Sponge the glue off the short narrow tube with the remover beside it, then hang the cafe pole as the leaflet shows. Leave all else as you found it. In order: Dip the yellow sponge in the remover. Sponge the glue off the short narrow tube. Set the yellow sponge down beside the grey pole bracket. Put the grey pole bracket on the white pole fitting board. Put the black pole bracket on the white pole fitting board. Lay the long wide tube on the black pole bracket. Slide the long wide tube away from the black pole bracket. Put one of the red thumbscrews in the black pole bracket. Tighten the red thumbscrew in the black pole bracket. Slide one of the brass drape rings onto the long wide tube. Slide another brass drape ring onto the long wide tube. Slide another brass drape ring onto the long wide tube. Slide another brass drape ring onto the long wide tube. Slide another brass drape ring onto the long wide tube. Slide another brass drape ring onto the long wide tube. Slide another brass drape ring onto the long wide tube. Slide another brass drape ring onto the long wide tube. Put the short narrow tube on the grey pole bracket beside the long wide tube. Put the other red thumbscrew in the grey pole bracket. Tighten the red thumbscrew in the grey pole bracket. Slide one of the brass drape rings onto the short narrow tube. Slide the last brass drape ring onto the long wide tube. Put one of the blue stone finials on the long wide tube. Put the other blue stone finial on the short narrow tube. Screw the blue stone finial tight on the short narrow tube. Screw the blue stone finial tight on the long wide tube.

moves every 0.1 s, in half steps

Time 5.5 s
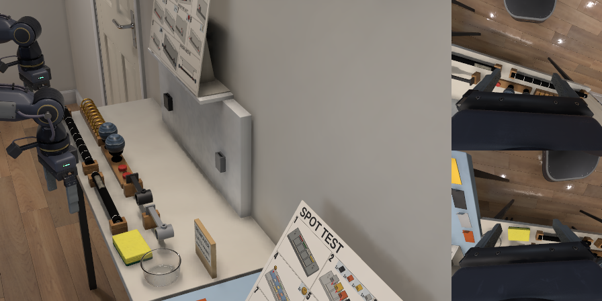C528 R399693557500600500441500580110e323619539 L359684663500600500441500581110e281622665

R497498499 L497498499
B503500498
B512498494
L499500503 B525496487
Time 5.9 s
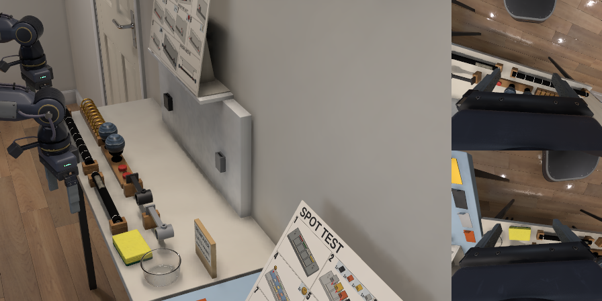C528 R400692556500600500442500581110e325619540 L362684663500600500442500581110e283622666

B537494481
B546492476
B555491472
B560490469
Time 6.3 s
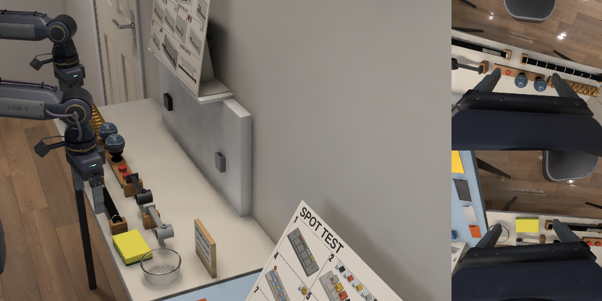C528 R414693556500600500447500585110e338619545 L383684665500600500447500585110e305622673

B563489467
B563489467
R497498499 B562489467
B557490470
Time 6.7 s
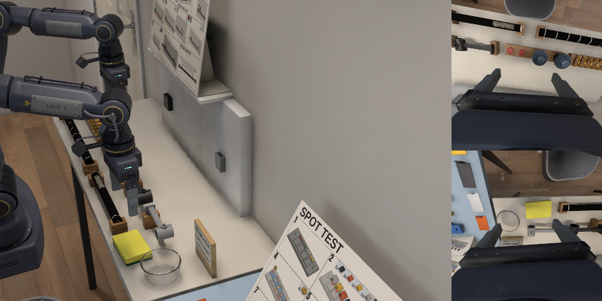C528 R437693554500600500457500590110e357619550 L418684666500600500457500590110e337622681

B551491474
B542493479
B532495483
B520497489
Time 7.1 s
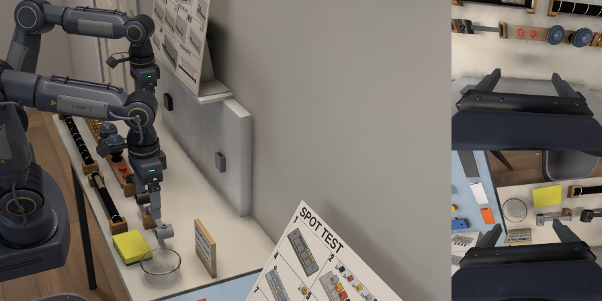C528 R449693551500600500462500592110e370619553 L437684664500600500462500593110e359622685

hold
hold
hold
hold
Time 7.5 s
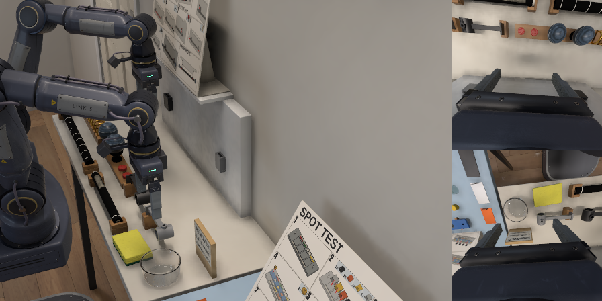C528 R449693551500600500462500593110e372619553 L437684664500600500463500593110e362622685

R501500502500498500468 L499500503500500500460
R495504503496492500500 L486500508498494501460
R488512507492482503500 L470502516496486500460
R482522513484468505500 L446508531492474503500
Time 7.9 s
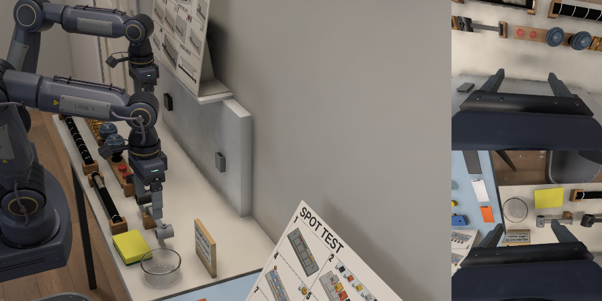C528 R448695552498600496453503588096e372619553 L433685666500600498456502590087e359621687

R477532517479456508500 L424510545489464505461
R475538520475446509500 L403514560485452507500
R475540520475444509500 L391516568485444507500
R477538519475446509500 L388518570484442508500
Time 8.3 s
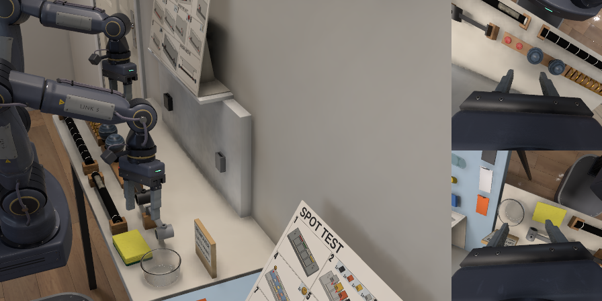C528 R443703556497597477423513562078e373619553 L413688679498599487426507567055e340618695

R477540519473444510500 L387520573482440509500
R478540521473444510500 L394522576482440509500
R479538520475446509500 L402524577484442508500
R480540522475444509500 L406528584484440508500
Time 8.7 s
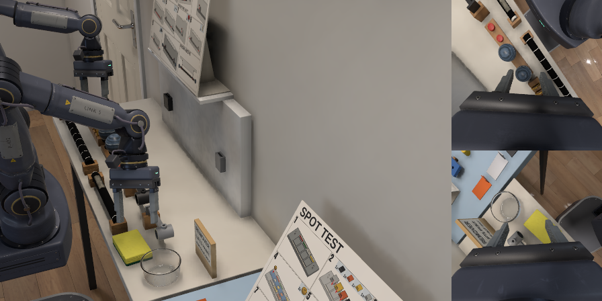C528 R439712560504591458404515523078e376619553 L391693695502596473404509528055e316619701

R480538522475444509500 L412530586484440508500
R480538522474444511500 L417532587484440508500
R480538522474444511500 L423532588484440508500
R483538522475446509500 L433530582484446508500
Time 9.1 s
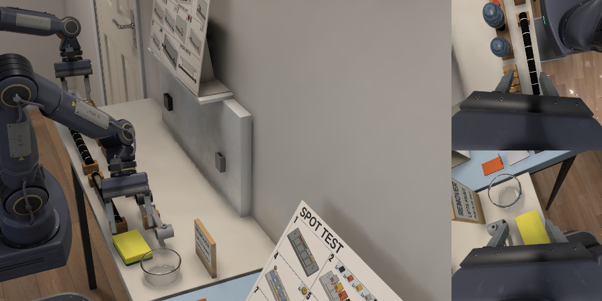C528 R435721565518582446402508479078e382619556 L374700714511592463402505482055e303622699

R484536519478452507500 L444526568488456507500
R489528516483462506500 L458518550492468505500
R492516510489476505500 L474510530495480503500
R496508505495488503500 L488504515499490503500
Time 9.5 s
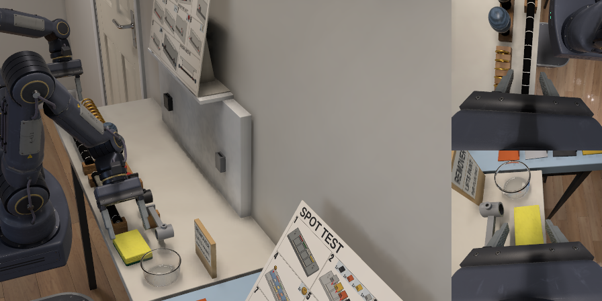C528 R433726568529576442411500455078e389620561 L366704723517590460408500461055e303621697

hold
hold
hold
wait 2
R498498497
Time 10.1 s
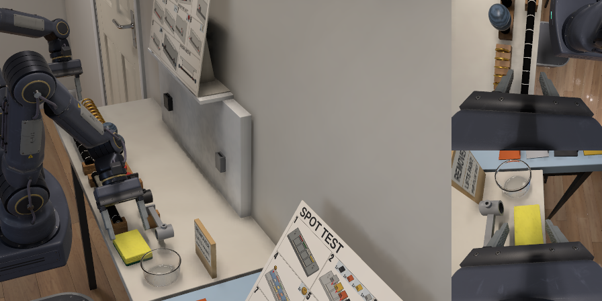C528 R433726568529576442411500455078e390620561 L366704723516591461408500461055e303621697

hold
hold
hold
R502510492
